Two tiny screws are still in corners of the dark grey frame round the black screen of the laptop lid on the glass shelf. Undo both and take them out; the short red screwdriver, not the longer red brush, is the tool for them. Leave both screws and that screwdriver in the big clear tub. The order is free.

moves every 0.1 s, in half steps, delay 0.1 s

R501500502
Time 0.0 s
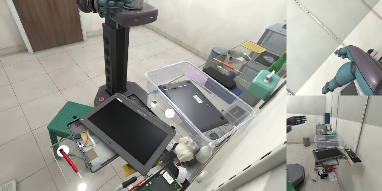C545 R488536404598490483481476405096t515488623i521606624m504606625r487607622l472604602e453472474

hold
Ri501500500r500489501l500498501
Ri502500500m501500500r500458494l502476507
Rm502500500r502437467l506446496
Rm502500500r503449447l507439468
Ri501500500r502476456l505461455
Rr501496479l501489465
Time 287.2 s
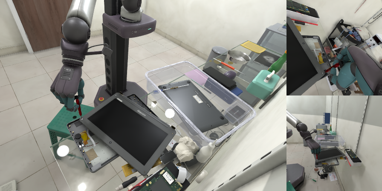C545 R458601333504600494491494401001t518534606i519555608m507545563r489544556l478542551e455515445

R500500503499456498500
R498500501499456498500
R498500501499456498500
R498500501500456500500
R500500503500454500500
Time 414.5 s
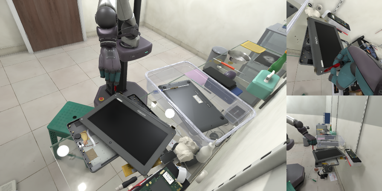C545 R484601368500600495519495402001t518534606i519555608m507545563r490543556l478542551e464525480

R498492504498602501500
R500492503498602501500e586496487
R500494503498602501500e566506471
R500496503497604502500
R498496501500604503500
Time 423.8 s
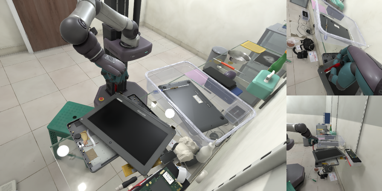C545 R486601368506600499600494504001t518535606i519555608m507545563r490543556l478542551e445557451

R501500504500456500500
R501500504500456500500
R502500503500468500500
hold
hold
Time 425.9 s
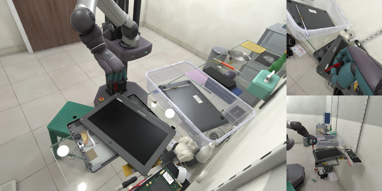C545 R485600368503600496583495444000t518535607i519555608m507545563r490543556l478542551e444541469

R497500502497602500500
R497500502497602500500
R498498504498602501500e633440534
R498494504498602501500
R498492504497602500500
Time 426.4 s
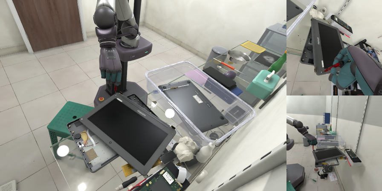C545 R484601368499600495526496404000t518535607i519555608m507545563r490543556l478542551e465525480

R498492501497602500500
R497494502498602501500
R498494501498602501500
R498496501498604504500e560516456
R500496503498604504500
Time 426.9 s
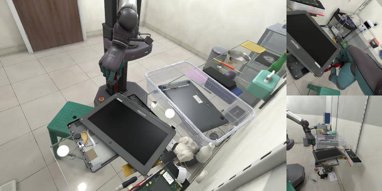C545 R484600368497600497457496410000t518535607i519555608m507545563r490543556l478542551e485521480

R498496504500604503500
R498498504501604502500
R501500504501604502500
R504500505501602502500
R504500505501602502500
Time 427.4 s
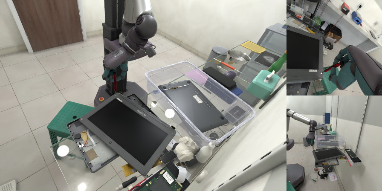C545 R483600369495600499408495460000t518535607i519555608m507545563r490543556l478542551e495528468

R504500505501602502500e527576404
R504500505503602500500
R501502504503596500500
R501502504502570499500
R501504504502540499500
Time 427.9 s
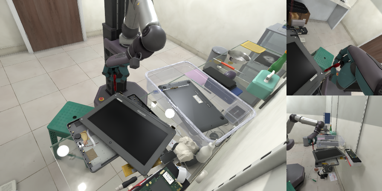C545 R484600369495600503405494529000t518535607i519555608m507545563r490543556l478542551e501542450

hold
hold
hold
hold
hold
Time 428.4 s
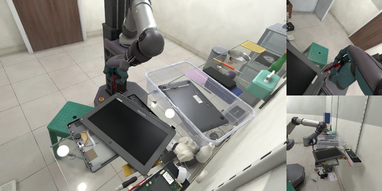C545 R484601370496600505411494545000t518535607i519555608m507545563r490543556l478542551e501547445

R501500502
hold
R501502502
hold
R500502503
hold
R500500503
hold
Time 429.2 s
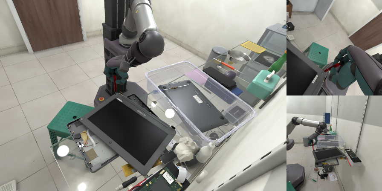C545 R484601370496600505411495545000t518535607i519555608m507545563r490543556l478542551e501547445

hold
R500496503
R500494503
hold
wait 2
R500500503
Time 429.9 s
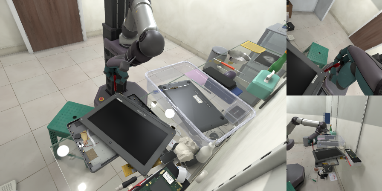C545 R484601370496600505411495545000t518535607i519555608m507545563r490543556l478542551e501547445

hold
R500502503
R501502502
hold
hold
R500500503
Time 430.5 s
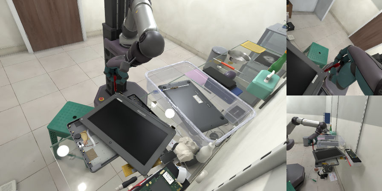C545 R484601370496600505411495545000t518535607i519555608m507545563r490543556l478542551e501547445

hold
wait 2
R498500501500486500500
R498500501500472500500
R500498503500460500500
R500500503500454500500
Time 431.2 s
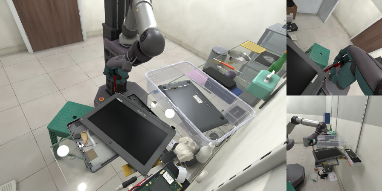C545 R484601370496600504407495538000t518535606i519555608m507545563r490543556l478542551e501546446

R498500501498454501500
R498498501498454501500
R498498501500454500500
R498498501500454500500
R498500501500454500500
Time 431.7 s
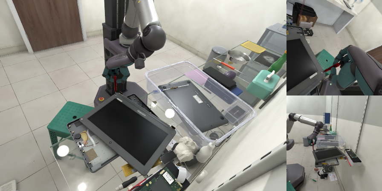C545 R484601369495600503400494506000t518535606i519555608m507545563r490543556l478542551e501537455

R498500501500454500500e482470539
R498500501500454500500
R498498501500454500500
R500498500498454501500
R500498500498454501500
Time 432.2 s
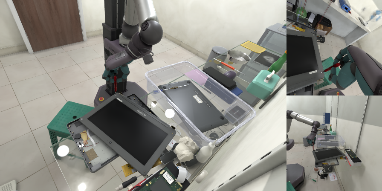C545 R484601369494600501404494474000t518535606i519555608m507545563r490543556l478542551e498531463

R500500500500454500500
R498500501500454500500
R498500501500456500500
R498500501499456498500
R500498500499454498500
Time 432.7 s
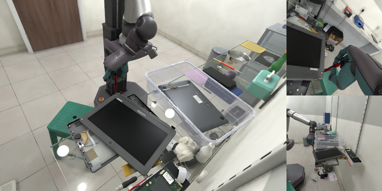C545 R484601369494600499416494445000t518535606i519555608m507545563r490543556l478542551e494526470

R500498500500454500500
R498498501500454500500
R500498500500454500500
R498498501500454500500
R498498501498454501500
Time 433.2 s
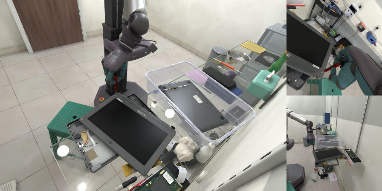C545 R484601368495600498438495422000t518535606i519555608m507545563r490543556l478542551e490523476

R498498501497454500500
R498500501499456498500
R500500500499456498500e463496514
R500500500500454500500
R500500500500454500500
